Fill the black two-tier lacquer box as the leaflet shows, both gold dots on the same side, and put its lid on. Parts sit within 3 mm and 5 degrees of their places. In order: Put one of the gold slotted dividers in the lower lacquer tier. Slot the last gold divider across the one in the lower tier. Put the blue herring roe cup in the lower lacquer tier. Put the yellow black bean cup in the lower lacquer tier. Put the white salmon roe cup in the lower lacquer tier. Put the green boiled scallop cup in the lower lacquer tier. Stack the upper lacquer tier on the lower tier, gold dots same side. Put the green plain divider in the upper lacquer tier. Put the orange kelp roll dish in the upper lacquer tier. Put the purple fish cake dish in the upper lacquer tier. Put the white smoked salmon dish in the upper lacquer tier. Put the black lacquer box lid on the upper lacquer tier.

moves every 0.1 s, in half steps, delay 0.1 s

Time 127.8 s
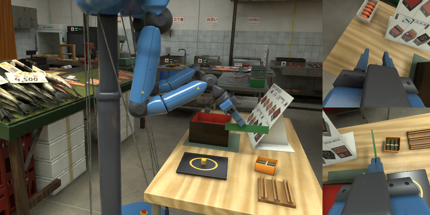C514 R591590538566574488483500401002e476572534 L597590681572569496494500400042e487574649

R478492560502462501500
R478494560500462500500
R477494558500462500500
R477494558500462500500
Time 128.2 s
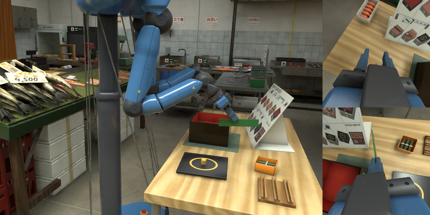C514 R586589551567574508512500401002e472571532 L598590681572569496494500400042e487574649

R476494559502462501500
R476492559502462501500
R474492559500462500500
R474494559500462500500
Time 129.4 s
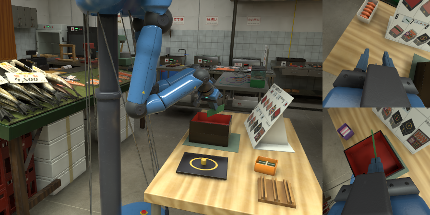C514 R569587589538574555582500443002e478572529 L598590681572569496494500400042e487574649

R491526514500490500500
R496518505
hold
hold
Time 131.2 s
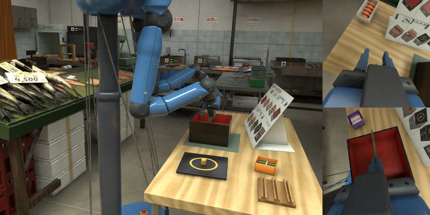C514 R568597591523574563594500466002e481573532 L598590681572569496494500400042e487574649

R500510500
R500510500
R498510499
R498510499
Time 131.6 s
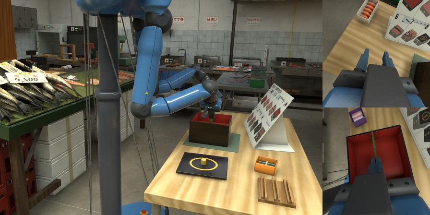C514 R568599591521574564595501468002e481573532 L598590681572569496494500400042e487574649

R500510500
R500510500498500499500
R500510500
R501508498
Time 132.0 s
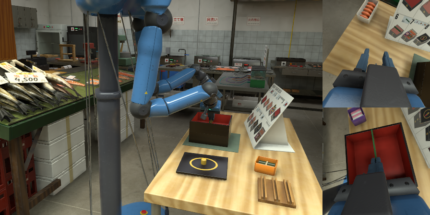C514 R568602591521575563595500468002e481573532 L598590681572569496494500400042e487574649

R501508498
R500510500
R498510499
R498510499
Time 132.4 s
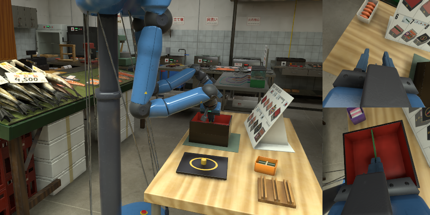C514 R568604591521575563595500469002e480573532 L598590681572569496494500400042e487574649

R500510500
R500510500
R501508498
R501510498
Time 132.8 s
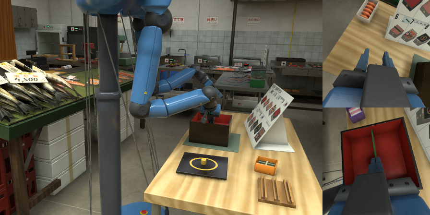C514 R568606591521575563595500469002e480573532 L597590681572569496494500400042e487574649

R500508500
hold
hold
R498504499499500502513
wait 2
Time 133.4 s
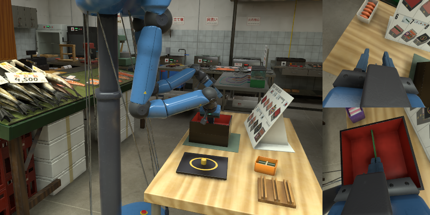C514 R568606591521574564595500469002e480573532 L597590681572569496494500400042e487574649

hold
hold
hold
hold
hold
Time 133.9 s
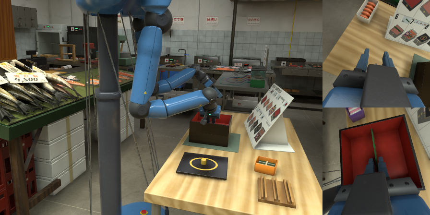C514 R568607591520575563595501469015e480573532 L598590681572569496494500400042e487574649

R500480500
R501462498500502500500
R507444490500506500500
R515438478501514498526
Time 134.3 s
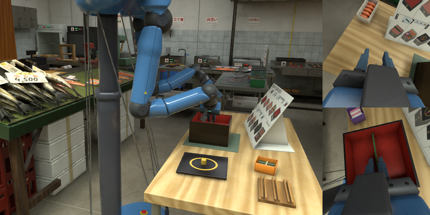C514 R569599590522575563594500467015e481573532 L598590681572569496494500400042e487574649

R525454461501524498500
R532476447500532500500
R536492439502536501500
R537500438503538499500
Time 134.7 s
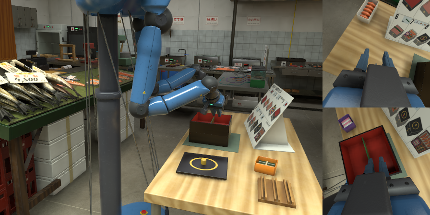C514 R575593579536574557585500447033e479573534 L597590681572569496494500400042e487574649

R536504439501538498500
R536506439498538499500
R537506438500538500500
R537506438501538498500
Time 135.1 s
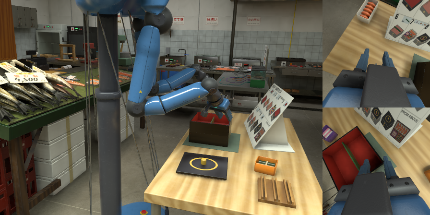C514 R583594566551573545566501425041e477573536 L597590681572569496494500400042e487574649

R535506437499538497500
R535506437499538497500
R535506437500538500500
R533506436500538500500
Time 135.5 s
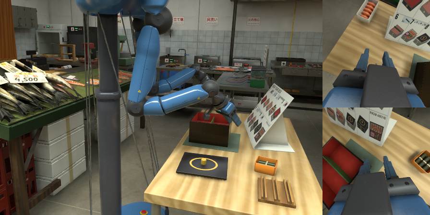C514 R591595552562573529542500409041e477573538 L597590681572569496494500400042e487574649

R534506434499538497500
R533506436499538497500
R533506436500538500500
R533506436500538500500
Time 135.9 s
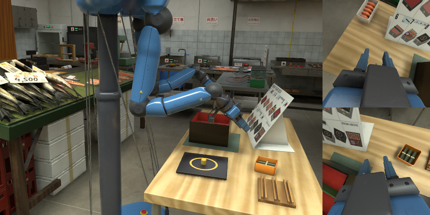C514 R599597538569572510514500401041e481573538 L597590681572569496494500400042e487574649

R531506435499538497500
R529506434499538497500
R528506436500538500500
R530508437498538499500
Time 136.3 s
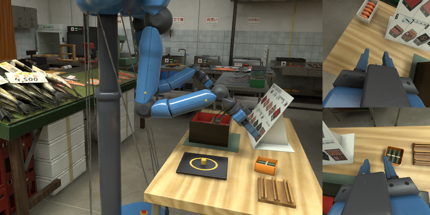C514 R605598523569572490485501401041e487574538 L597590681572569496494500400042e487574649

R530514437498538499500
R528520436498538499500
R525530443498534499500
R520540454500528500500
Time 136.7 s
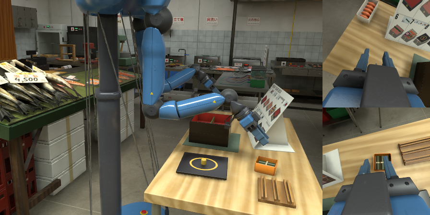C514 R612603510564571471459500409041e496575537 L598590681572569496494500400042e487574649

R511542472500516500500
R503534488500506500500
R498520499
hold
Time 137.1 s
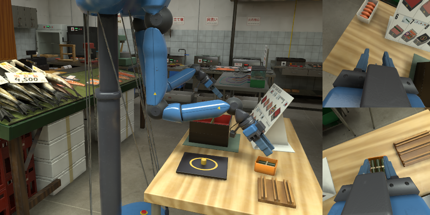C514 R613610506562571466452500412041e498575537 L598590681572569496494500400042e487574649

hold
R500498500
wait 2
R499512502
R499524502
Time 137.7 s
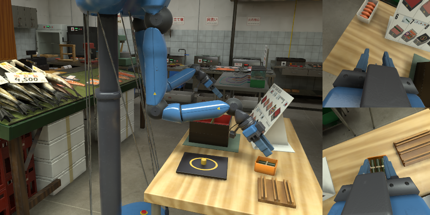C514 R613611506562571466452500412041e498575537 L598590681572569496494500400042e487574649

R499532502
R499534502
R500530500
R500520500498500499516
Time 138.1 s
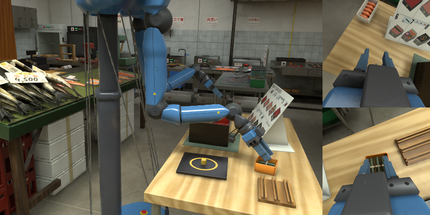C514 R613618506562571466452500412041e498575537 L598590681572569496494500400042e487574649

R500510500
hold
hold
R498498499
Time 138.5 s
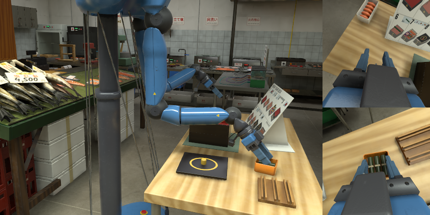C514 R613620506562571466452500412055e498575537 L598590681572569496494500400042e487574649

hold
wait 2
R500484500
R499466502500498500500
R495446511501490498500
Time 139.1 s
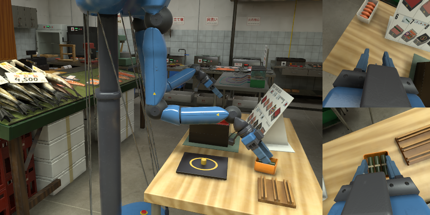C514 R613616506562571466452500412055e497575537 L598590681572569496494500400042e487574649

R491434520500482500500
R484436530500474500500
R477446538500466500500
R475456543500464500500
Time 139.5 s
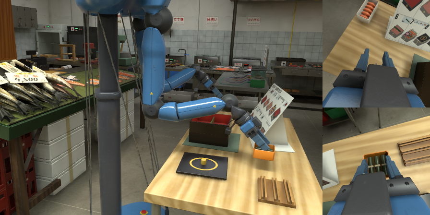C514 R610603513567571479470500405055e492575538 L598590681572569496494500400042e487574649

R472464549500464500500
R468470553500462500500
R463472558501462498500
R459474562501464498500
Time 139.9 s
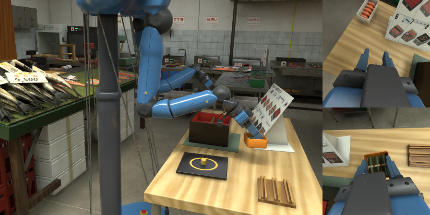C514 R603596524571571499498500400055e485574539 L598590681572569496494500400042e487574649

R457474566500464500500
R453474571500462500500
R449476575500462500500
R448476577500462500500
